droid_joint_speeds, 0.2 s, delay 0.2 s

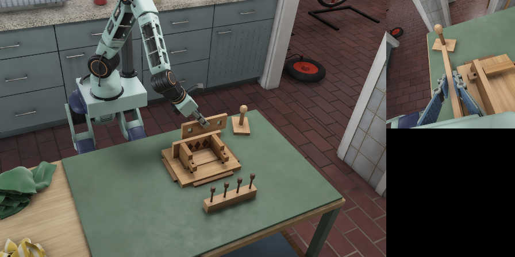R joints -51 22 -45 115 64 62 61, 442 269 99, 0 61 -79, 100 0 0, 13. Torso joints 219. Base. Camera 1457 -332 1017, -68 37 -63, 44 90 6

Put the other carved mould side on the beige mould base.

[-0.01, -0.06, -0.19, -0.53, -0.25, 0.45, 0.42, 0.95, -0.001, 0.000, 0.000, 0.00]
